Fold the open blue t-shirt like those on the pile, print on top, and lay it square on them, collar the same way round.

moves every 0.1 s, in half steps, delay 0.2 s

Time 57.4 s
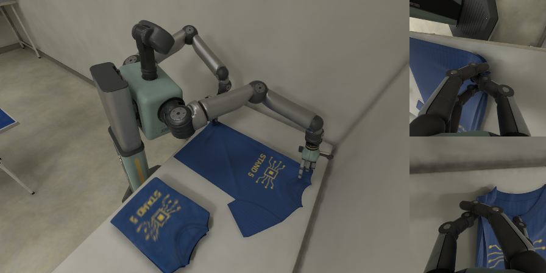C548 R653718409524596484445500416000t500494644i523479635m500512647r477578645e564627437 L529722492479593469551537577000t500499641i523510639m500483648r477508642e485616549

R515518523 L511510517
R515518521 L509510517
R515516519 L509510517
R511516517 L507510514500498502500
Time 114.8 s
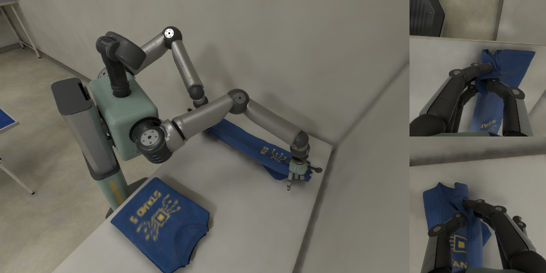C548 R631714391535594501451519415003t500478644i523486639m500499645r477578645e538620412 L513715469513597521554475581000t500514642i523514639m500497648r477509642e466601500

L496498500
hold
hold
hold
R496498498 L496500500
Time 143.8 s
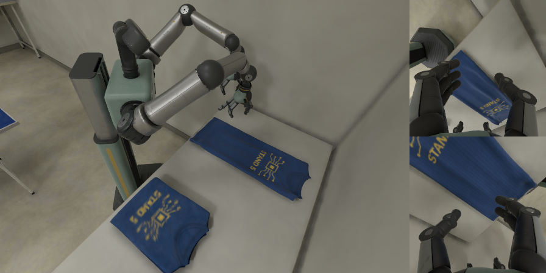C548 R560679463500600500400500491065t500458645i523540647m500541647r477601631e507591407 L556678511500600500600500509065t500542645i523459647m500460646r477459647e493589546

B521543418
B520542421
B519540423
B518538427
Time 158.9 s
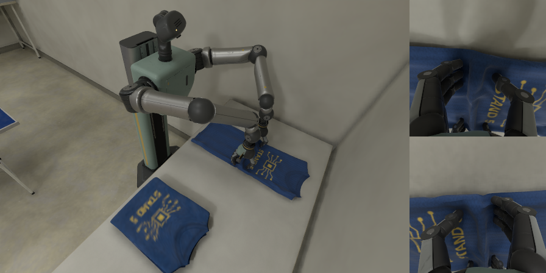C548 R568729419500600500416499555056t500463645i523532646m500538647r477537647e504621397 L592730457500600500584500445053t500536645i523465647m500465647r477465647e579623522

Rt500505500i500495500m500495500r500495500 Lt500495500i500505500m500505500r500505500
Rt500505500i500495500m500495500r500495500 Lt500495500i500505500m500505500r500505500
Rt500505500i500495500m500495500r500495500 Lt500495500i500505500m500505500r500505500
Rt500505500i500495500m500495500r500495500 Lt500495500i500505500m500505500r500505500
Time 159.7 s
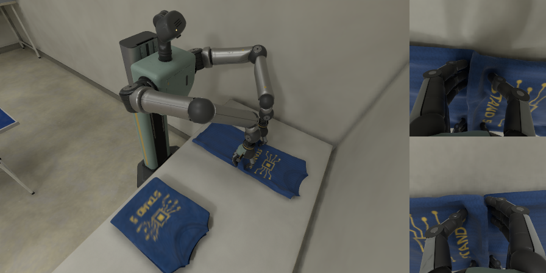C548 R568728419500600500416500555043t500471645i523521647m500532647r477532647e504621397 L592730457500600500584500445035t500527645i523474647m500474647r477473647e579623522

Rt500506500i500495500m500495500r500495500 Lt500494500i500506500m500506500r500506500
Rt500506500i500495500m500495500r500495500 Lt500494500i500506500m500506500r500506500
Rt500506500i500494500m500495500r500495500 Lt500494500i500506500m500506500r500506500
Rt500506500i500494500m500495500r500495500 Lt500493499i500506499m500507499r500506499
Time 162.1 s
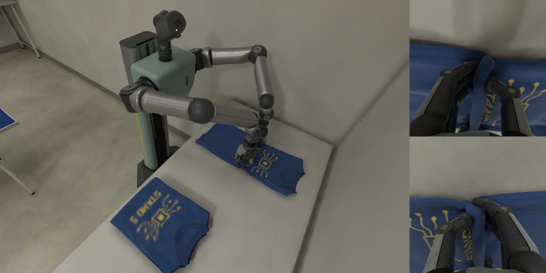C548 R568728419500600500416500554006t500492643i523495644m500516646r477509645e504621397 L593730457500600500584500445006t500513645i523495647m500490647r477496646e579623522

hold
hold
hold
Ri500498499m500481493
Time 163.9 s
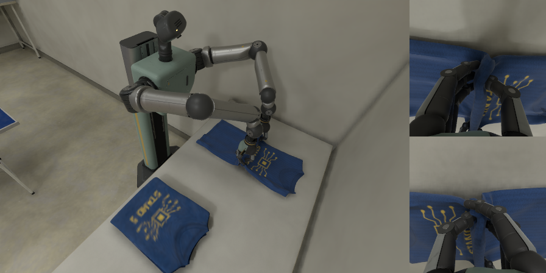C548 R568719419500600500416500554005t500495642i523486639m500517647r477508645e502615397 L593719457500600500584500445006t500513645i523496647m500490647r477496646e577617524

R496474500e498486506 L498474502
R498478500 L498478502
R498482498 L500484500
R498488500 L500488500
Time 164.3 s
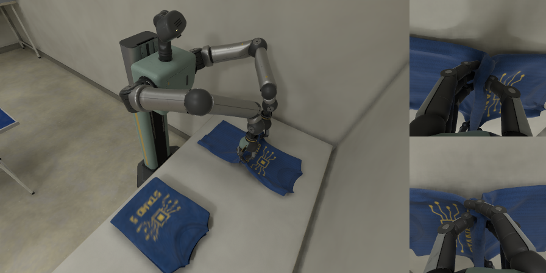C548 R568713418500600500416500554005t500495642i523486639m500517647r477508645e501611398 L593714457500600500584500445006t500513645i523496647m500490647r477496646e576614525

hold
hold
hold
L496498500
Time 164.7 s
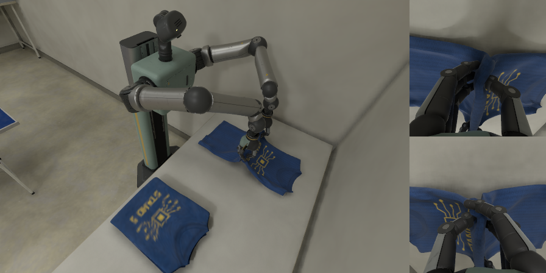C548 R568711418500600500416500554005t500495642i523486639m500517647r477508645e500610398 L593712457500600500584500445006t500513645i523496647m500490647r477496646e576613525

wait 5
R498494498500500498500 L500494498
R502488496498500496500 L504488496498500498500
R506480492496500494500 L506480494496500496500
R511474491496500494500 L510474495496500494500
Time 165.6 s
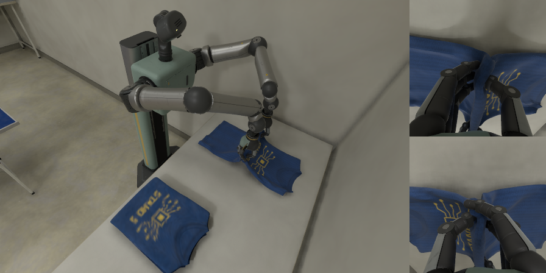C548 R569711418501600500416501554005t500495642i523486639m500517647r477508645e500609398 L593711457500600500584500445006t500513645i523496647m500490647r477496646e576613525

R513468489494502494500 L513468491494500492500
R515466489494502492500 L515464487494500492500
R515466489495500490500 L515466489494500492500
R515464487495500490500t500523485 L515466489495500490500
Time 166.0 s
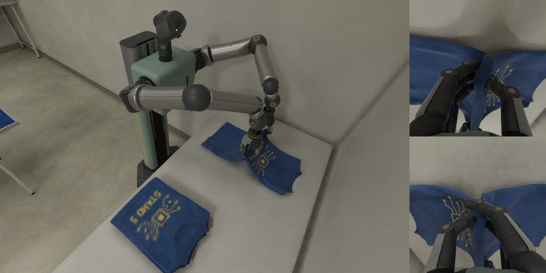C548 R572705416505600496417506555005t500495642i523486639m500517647r477508645e499606399 L596706455505600496583494445006t500513645i523496647m500490647r477496646e575610526

R515466487494500492500 L517464489495500490500
R515466487494500492500 L517464489494500492500
R517466487494500492500 L515466489494500492500e490482497
R517464487492500492500 L517464487495498490500
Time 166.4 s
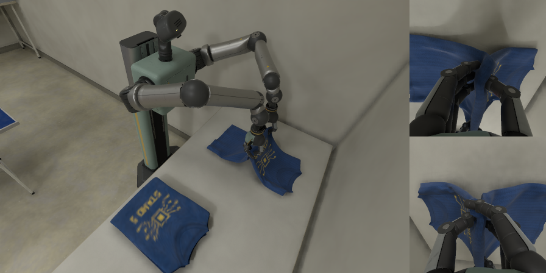C548 R576698413512599493417514554005t500495642i523486639m500517647r477508645e497603400 L601698452512599493583486446006t500513645i523496647m500490647r477496646e574607527

R517468487493500490500 L517468487495498490500
R519470485495500490500 L521470485493500490500
R523474483495500490500 L523472483493500490500
R523474483493500490500 L523474483492500492500
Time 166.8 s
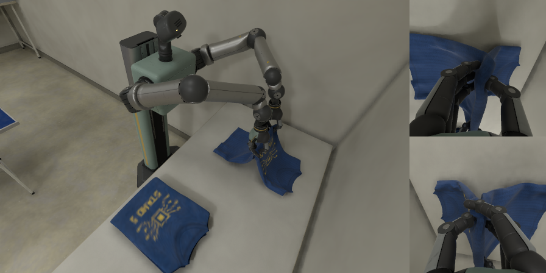C548 R581691411519598488418522553005t500495642i523486639m500517647r477508645e496600401 L605692449519598489582478447006t500513645i523497646m500490647r477497646e572603527

R523474483493500490500 L523474485495500490500
R523472483493500490500 L523472485495500490500
R521472483493500490500 L521472483493500490500
R521474483495500490500 L521474485493500490500
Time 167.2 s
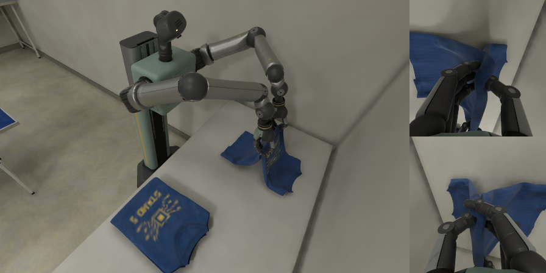C548 R587686407526595484420530552004t500495642i523486639m500517647r477508645e496599403 L611686445526595484580470448006t500513645i523497646m500490647r477497646e571602527

R519476483495500490500 L521476487495500490500
R517480485494500492500 L517478487494500492500
R511484491496500494500 L513484491496500494500
R506488494496500496500 L508488494498500496500
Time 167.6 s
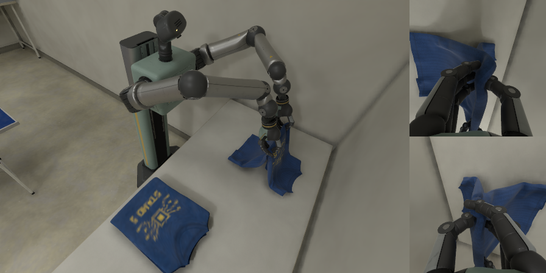C548 R591681404532593480422537551004t500495642i523486639m500517647r477508645e496598403 L616682442532593480578463449006t500513645i523497646m500490647r477497646e571601527

L502492498498500498500
L498496500
hold
hold
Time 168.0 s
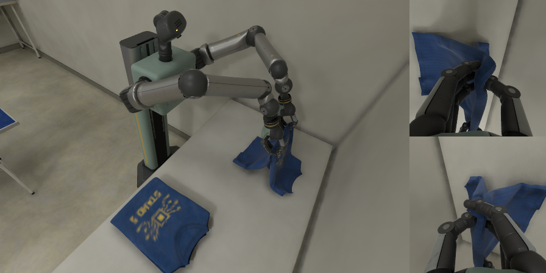C548 R594679402534591478423541550004t500495642i523486639m500517647r477508645e496597404 L619679441534591478576459450006t500513645i523497646m500490647r477497646e571601526

hold
R496496500e504498504 L496496500
R496488500e504490506 L496490500e498490494
R498478500e504482504 L496478500e498480494
R496468500e504476500 L496466502e500472494
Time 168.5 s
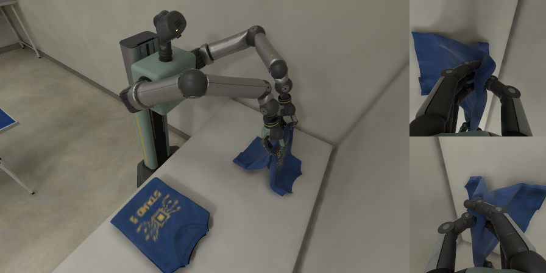C548 R594678402534591478424541550004t500495642i523486639m500517647r477508645e496596404 L618679441534591478576459450006t500513645i523497646m500490647r477497646e570600526

R496460500e504468500 L498458500e500466494
R496452500e504462502 L498450500e500460494
R496446500e504458504 L498444500e498456494
R496450500e504460502 L496450502e500458494
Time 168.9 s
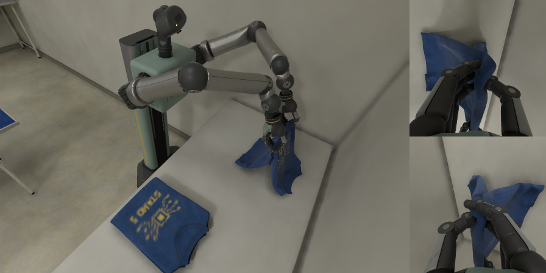C548 R594671402534591478424541550004t500495642i523486639m500517647r477508645e496588405 L618672441534591478576459450006t500513645i523497646m500490647r477497646e570592526

R496454500e504462502 L496454502e500462494
R498458500e504464502 L498458500e500464494
R498458500e504466502 L498456500e500464494
R496460500e504466500 L498460500e500464494
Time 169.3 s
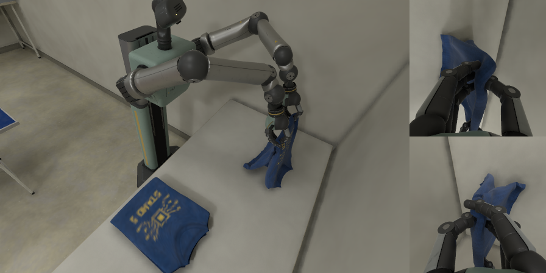C548 R594661402534591478424541550004t500495642i523486639m500517647r477508645e495578405 L618661441534591478576459450006t500513645i523497646m500490647r477497646e570582526

R496462500e504466500 L496460502e502464494
R496458500e504466500 L496458502e502464494
R496456500e504464500 L498456500e500462494
R496454500e504462500 L498454500e500460492
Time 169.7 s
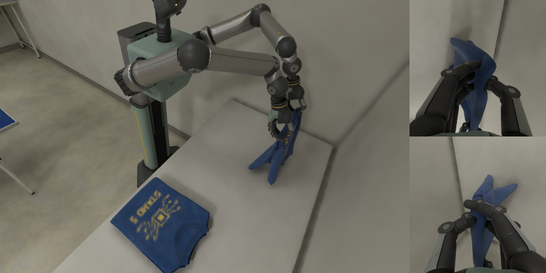C548 R594653402534591478424541550004t500495642i523486639m500517647r477508645e495572405 L618654441534591478576459450006t500513645i523497646m500490647r477497646e570576526

R496456500e504462502 L496456500e500462494
R496456500e504464502 L496456500e500462494
R496458500e506466500 L496458502e500464494
R496456500e506464500 L496456502e500462494
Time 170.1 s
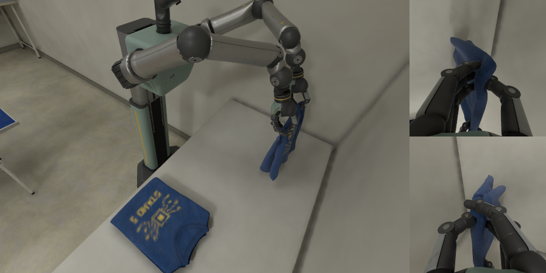C548 R594644402534591478424541550004t500495642i523486639m500517647r477508645e495563405 L619645441534591478576459450006t500513645i523497646m500490647r477497646e570566526

R496458500e504464500 L496458502e502464494
R496458500e504464502 L498458500e502464492
R496458500e506464502 L498458500e500462492
R496462500e506466500 L496460500e502464492
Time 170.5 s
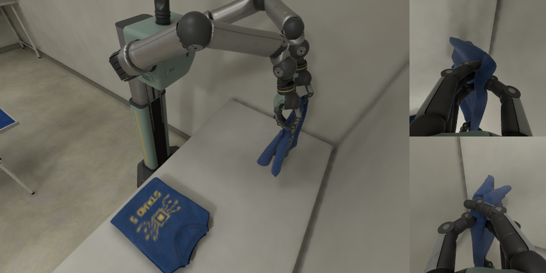C548 R594634402534591478424541550004t500495642i523486639m500517647r477508645e495552405 L618635441534591478576459450006t500513645i523497646m500490647r477497646e570556526

R496468500e508468498 L496466500e504466494
R496478500e506480498 L496478502e502478494
Re506496500
L498496500
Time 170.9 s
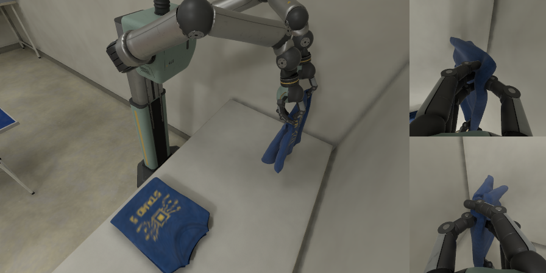C548 R594627402534591478424541550004t500495642i523486639m500517647r477508645e496544404 L618627441534591478576459450006t500513645i523497646m500490647r477497646e570548526

hold
hold
hold
hold
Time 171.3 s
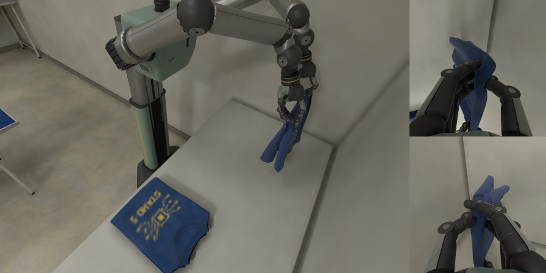C548 R594627402534591478423541550004t500495642i523486639m500517647r477508645e496544404 L619627441534591478576459450006t500513645i523497646m500490647r477497646e570548526

hold
hold
hold
hold
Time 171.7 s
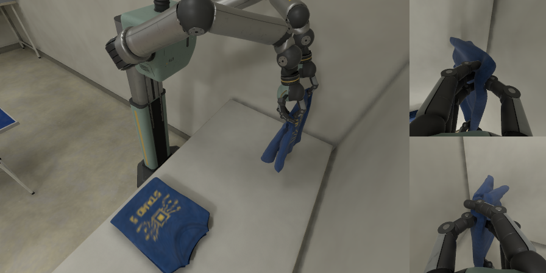C548 R594626402534591478424541550004t500495642i523486639m500517647r477508645e496544404 L619627441534591478576459450006t500513645i523497646m500490647r477497646e570548526

hold
hold
hold
hold
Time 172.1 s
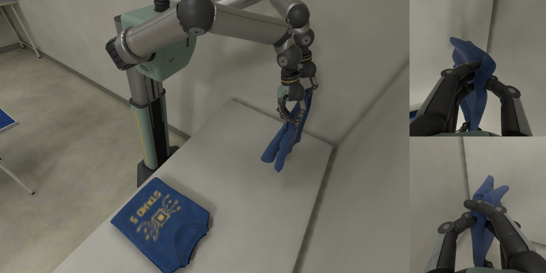C548 R594626402534591478424541550004t500495642i523486639m500517647r477508645e496544404 L619627441534591478576459450006t500513645i523497646m500490647r477497646e570548526

B500499500
B499494500
B499487500
B498480500
B497472500
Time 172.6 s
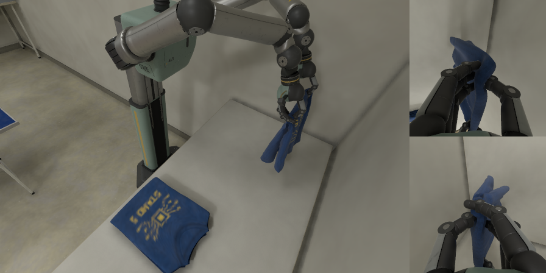C548 R593626401534591478423541550004t500495642i523486639m500517647r477508645e494544402 L618627440534591478577459450006t500513645i523497646m500490647r477497646e569548524

B497464500
B497458500
B496453499
B495447499
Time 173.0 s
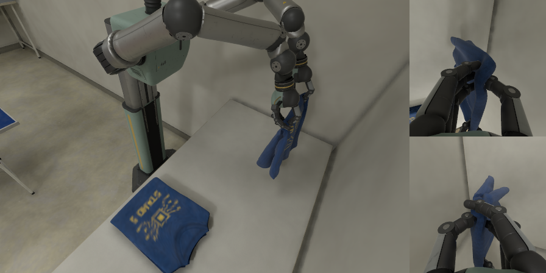C548 R583626388534591478424541550004t500495642i523486639m500517647r477508645e485544390 L608627427534591478576459450006t500513645i523497646m500490647r477497646e560548512

B494442500
B494439500
B494434500
B494433500
